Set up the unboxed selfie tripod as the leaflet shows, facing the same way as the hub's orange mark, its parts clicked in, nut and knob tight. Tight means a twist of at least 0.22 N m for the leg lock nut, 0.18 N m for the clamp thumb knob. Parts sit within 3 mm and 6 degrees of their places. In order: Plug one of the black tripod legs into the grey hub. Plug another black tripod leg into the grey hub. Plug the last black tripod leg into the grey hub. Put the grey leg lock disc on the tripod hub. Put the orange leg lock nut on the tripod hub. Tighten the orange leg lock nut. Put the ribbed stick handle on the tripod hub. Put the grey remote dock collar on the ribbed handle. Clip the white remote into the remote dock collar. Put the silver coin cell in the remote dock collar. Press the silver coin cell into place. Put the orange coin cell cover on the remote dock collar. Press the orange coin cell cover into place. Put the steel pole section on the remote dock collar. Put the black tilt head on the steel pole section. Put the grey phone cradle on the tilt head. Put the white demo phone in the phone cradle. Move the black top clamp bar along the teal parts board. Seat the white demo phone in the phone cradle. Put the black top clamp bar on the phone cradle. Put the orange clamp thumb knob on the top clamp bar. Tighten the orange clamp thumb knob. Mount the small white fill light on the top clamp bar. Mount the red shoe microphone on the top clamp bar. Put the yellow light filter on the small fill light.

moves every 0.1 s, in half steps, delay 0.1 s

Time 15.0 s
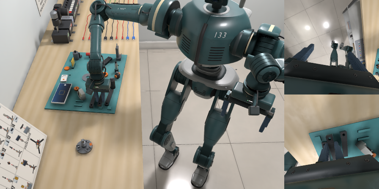C545 R446747477499600501400499507019e448663545 L576668379500600499415500553110e650626389

R481450439500448500500e486512463
R475458425500434500500e481516441
R474466417500428500500e481522431
R472474417500428500500
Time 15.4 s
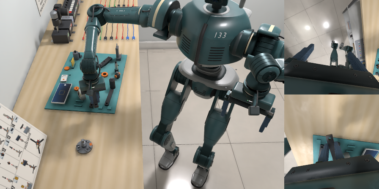C545 R441737463500600501406500466019e446665538 L576668379500600499415501553110e650626389

R472482417500426500500
R472490415500426500500
R474498415500426502500
R474506417498426502500
